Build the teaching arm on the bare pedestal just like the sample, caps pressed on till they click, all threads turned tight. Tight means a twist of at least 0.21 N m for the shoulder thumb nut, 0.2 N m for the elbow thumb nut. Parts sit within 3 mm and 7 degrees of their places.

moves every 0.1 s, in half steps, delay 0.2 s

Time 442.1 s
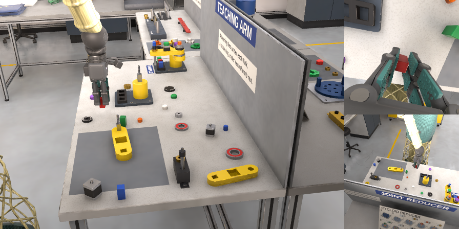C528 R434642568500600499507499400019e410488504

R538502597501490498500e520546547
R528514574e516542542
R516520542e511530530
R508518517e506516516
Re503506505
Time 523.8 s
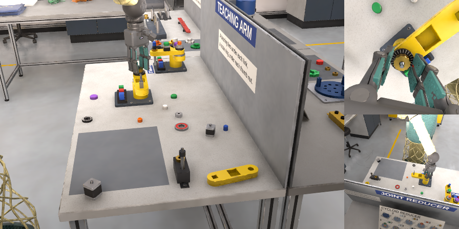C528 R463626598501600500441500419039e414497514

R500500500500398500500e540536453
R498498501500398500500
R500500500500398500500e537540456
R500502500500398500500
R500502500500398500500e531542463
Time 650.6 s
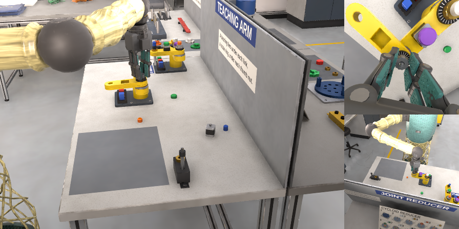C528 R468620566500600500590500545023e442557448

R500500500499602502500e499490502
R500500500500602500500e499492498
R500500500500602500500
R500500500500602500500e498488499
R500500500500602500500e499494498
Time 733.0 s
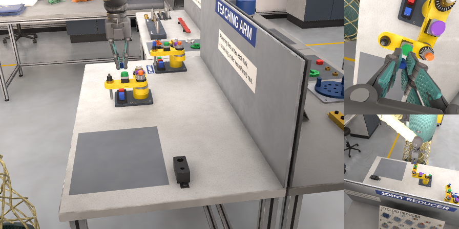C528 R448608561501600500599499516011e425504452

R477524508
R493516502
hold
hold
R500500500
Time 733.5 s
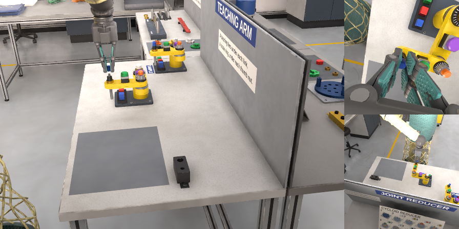C528 R440612563500600500599500516011e426504455

R501504498
R499508496
R499510496
R501510498
R501510498
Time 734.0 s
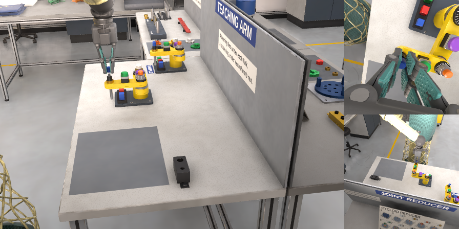C528 R440613562500600500599500516011e426504455

R500512500
R500512500
R499514502
R499508502
hold
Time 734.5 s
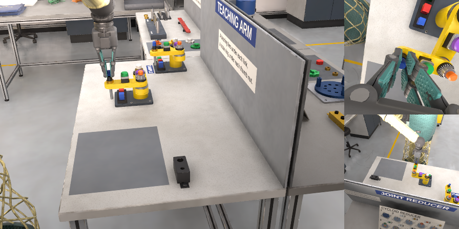C528 R440617562500600500599500516011e426505455

hold
R500506500
R500510500
R500514500
R499518502
R499522502e508514502
R500524500
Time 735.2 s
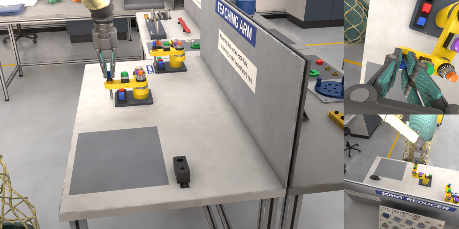C528 R440617562500600500599500516011e427505455

hold
hold
R499516502
R499508502
R500504500
R500500500
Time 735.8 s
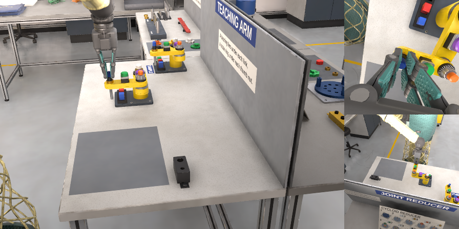C528 R440617562500600499599500516011e427506455

hold
R499500502
hold
hold
R499500502500500500512
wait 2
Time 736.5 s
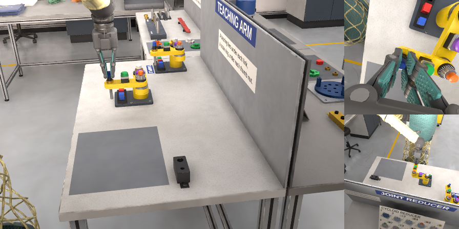C528 R440617562500600499599500516011e427506456

hold
hold
hold
R498490499
R498476499
R496450499e486482484
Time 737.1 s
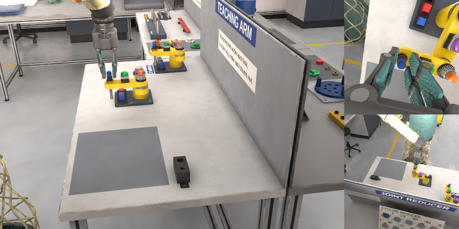C528 R440617562500600499599500516023e427506455

R490426497e479472478
R476416496e471462476
R462416496e467458476
R450426495e466460478
R446440494500500500500e470464481
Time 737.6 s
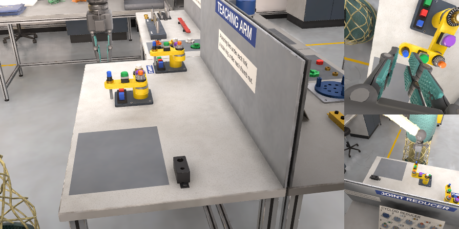C528 R435597561500600500599500516023e420497450

R456468494e481478486
R471494494
R488504499
R496502501
hold
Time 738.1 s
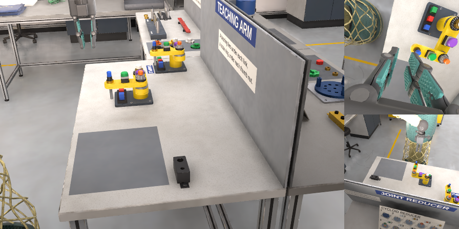C528 R426590560500600500599500516023e415491447

hold
hold
hold
hold
hold
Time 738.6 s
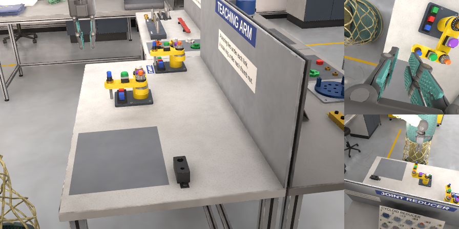C528 R425590560500600500599500516023e415491447

hold
hold
hold
hold
hold
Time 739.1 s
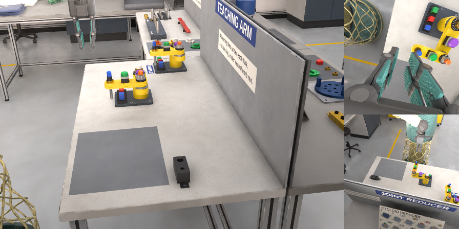C528 R425590560500600500599500516023e415491447

done
